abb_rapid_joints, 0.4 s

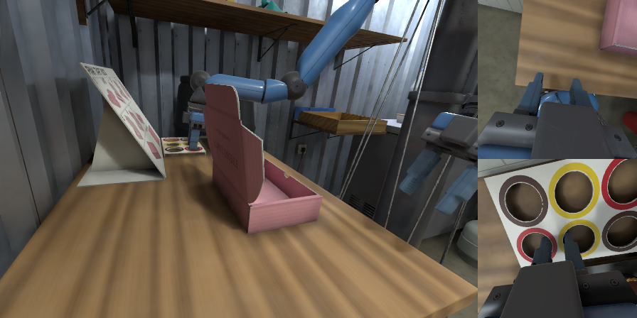R joints 28 26 69 2 -88 -18, 558 -466 841, 13 -3 -99, -18 -98 0, 24. L joints 2 -14 130 10 -92 -11, 422 190 925, 40 -16 -90, -21 -98 8, 45. Torso joints 718. Base. Camera 834 295 1068, -51 -80 -32, -85 52 7
T_ROB_R: MoveAbsJ [28.5,25.7,69.3,2.1,-87.5,-17.9], vmax, fine, tool0;
T_ROB_R: g_MoveTo 24.0;
T_ROB_L: MoveAbsJ [2.2,-13.6,129.5,10.0,-92.3,-10.7], vmax, fine, tool0;
T_ROB_L: g_MoveTo 45.1;
Set_torso [718.5];
Set_base [0.0,0.0,0.0];

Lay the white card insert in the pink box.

T_ROB_R: MoveAbsJ [27.2,23.5,83.8,2.0,-99.7,-16.2], vmax, fine, tool0;
T_ROB_R: g_MoveTo 21.2;
Set_base [0.1,-0.2,0.0];
